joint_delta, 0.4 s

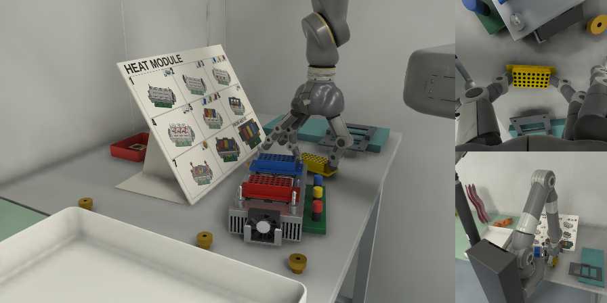R joints -5 36 -6 138 31 8 -39, 403 -7 39, 0 0 -100, 100 7 0, 69, tips 0 -48 176, 30 116 164, 0 45 178, -30 112 167. Torso joints 846. Base. Camera -67 699 361, 69 -64 -35, -68 -73 0

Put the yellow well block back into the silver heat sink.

R483483482504490519503485t500513498i500488508m500480496r500501500 B500500500
